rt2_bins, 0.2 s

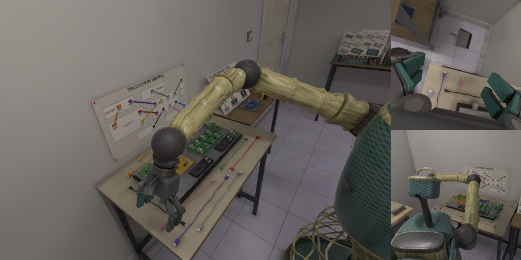R 796 237 194, 19 30 -94, 89 -45 4, 112. Base. Camera 584 549 718, 20 -81 -55, -98 -20 -7

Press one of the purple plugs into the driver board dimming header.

0 124 124 124 124 136 131 0 128 128 128
